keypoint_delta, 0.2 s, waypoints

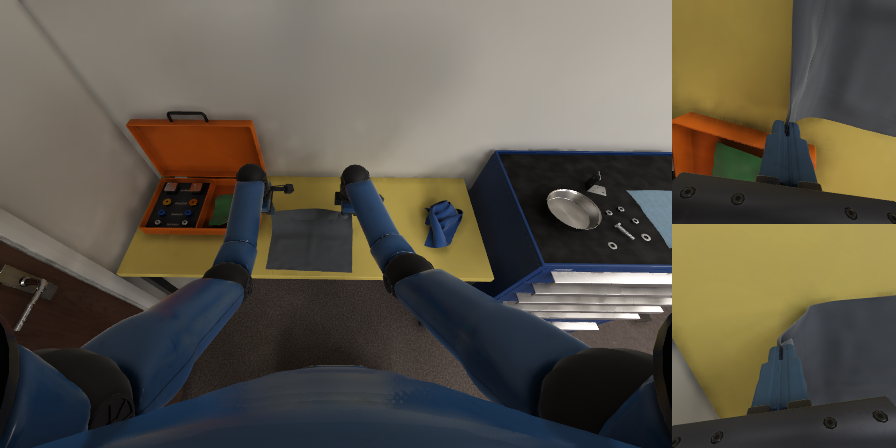R 35 788 556, -8 98 20, -1 20 -98, 2. L -229 789 560, 0 98 20, -2 20 -98, 3. Base. Head 0 57. Camera 886, 0 84 54, 100 0 0

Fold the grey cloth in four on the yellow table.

R494497480510503490510501499 L497497488501502489502501498 B500500500
